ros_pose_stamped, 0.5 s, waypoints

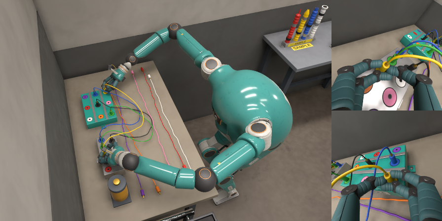R 667 -395 59, 80 38 -46, 22 -91 -35, 0, tips 0 -8 130, 12 14 133, -12 -5 126. L 746 -2 59, 40 -73 -55, -71 -63 33, 0, tips 0 8 129, 12 -15 132, -12 4 125. Base. Camera 708 741 1162, -22 -61 -76, -94 33 0
right_pose: {position: {x: 0.6667, y: -0.3952, z: 0.0590}, orientation: {x: -0.854, y: -0.012, z: -0.474, w: 0.214}}
right_gripper: {position: 0.0000}
right_thumb: {thumb_x: 0.0000, thumb_y: -0.0082, thumb_z: 0.1296}
right_index: {index_x: 0.0115, index_y: 0.0136, index_z: 0.1326}
right_middle: {middle_x: -0.0115, middle_y: -0.0054, middle_z: 0.1258}
left_pose: {position: {x: 0.7463, y: -0.0022, z: 0.0589}, orientation: {x: 0.830, y: -0.289, z: 0.353, w: 0.319}}
left_gripper: {position: 0.0000}
left_thumb: {thumb_x: 0.0000, thumb_y: 0.0076, thumb_z: 0.1292}
left_index: {index_x: 0.0115, index_y: -0.0146, index_z: 0.1324}
left_middle: {middle_x: -0.0115, middle_y: 0.0036, middle_z: 0.1255}
base: {forward: 0.0000, left: 0.0000, turn_left: 0.000}

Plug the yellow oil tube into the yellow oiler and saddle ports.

right_pose: {position: {x: 0.6647, y: -0.3935, z: 0.0430}, orientation: {x: -0.896, y: 0.000, z: -0.407, w: 0.177}}
right_thumb: {thumb_x: 0.0000, thumb_y: 0.0138, thumb_z: 0.1098}
right_index: {index_x: 0.0115, index_y: -0.0139, index_z: 0.1150}
right_middle: {middle_x: -0.0115, middle_y: -0.0136, middle_z: 0.1185}
left_pose: {position: {x: 0.7460, y: 0.0016, z: 0.0421}, orientation: {x: 0.866, y: -0.289, z: 0.309, w: 0.266}}
left_thumb: {thumb_x: 0.0000, thumb_y: -0.0142, thumb_z: 0.1096}
left_index: {index_x: 0.0115, index_y: 0.0121, index_z: 0.1158}
left_middle: {middle_x: -0.0115, middle_y: 0.0118, middle_z: 0.1190}
base: {forward: -0.0001, left: -0.0001, turn_left: 0.000}
